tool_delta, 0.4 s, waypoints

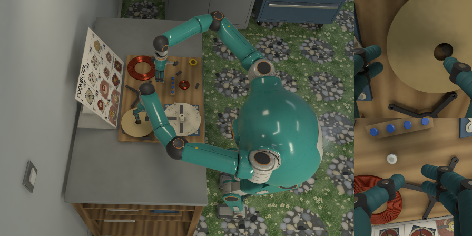R -19 1426 1091, 0 100 -1, -15 -1 -99, 20, tips 0 -19 145, 12 18 146, -12 18 147. L -80 1488 879, -2 100 0, -100 -2 1, 77, tips 0 48 146, 12 -46 147, -12 -46 147. Base. Camera 1552, 4 86 51, 100 -4 0

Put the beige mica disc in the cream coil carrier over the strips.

R500500500500500500501t500500500i500500500m500500500 L504498528500500500501t500500500i500500500m500500500 B500500500
